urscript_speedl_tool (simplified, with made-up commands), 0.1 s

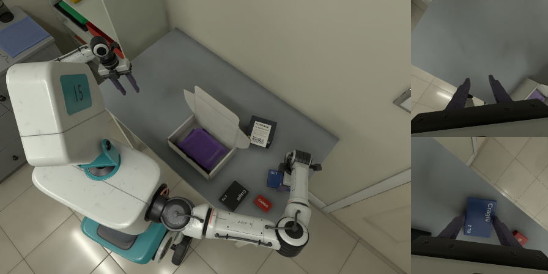R 334 1120 322, 0 100 0, -23 0 -97, 79. L -350 1006 718, 22 97 -10, 97 -21 9, 56. Base. Camera 1932, 0 90 43, 100 0 0

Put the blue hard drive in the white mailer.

right: speedl(in_tool([0.000, 0.000, -0.050, 0.00, 0.00, 0.00]), a=5)
right: rq_move(114)
left: speedl(in_tool([0.000, 0.000, 0.000, 0.00, 0.00, 0.00]), a=5)
left: rq_move(143)
set_base([0.000, 0.000, 0.00])
